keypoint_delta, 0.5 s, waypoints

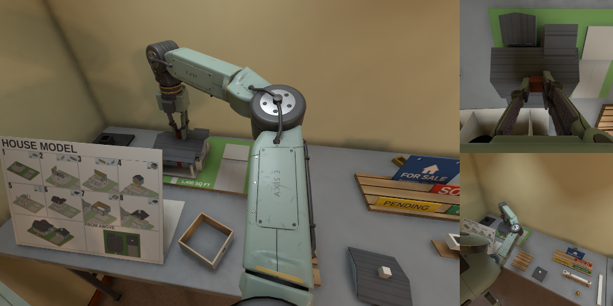R -173 407 564, 1 100 0, 99 -1 -17, 21. Base. Camera 1317, 0 67 74, 100 0 0

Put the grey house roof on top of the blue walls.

R499509499520500496479501504
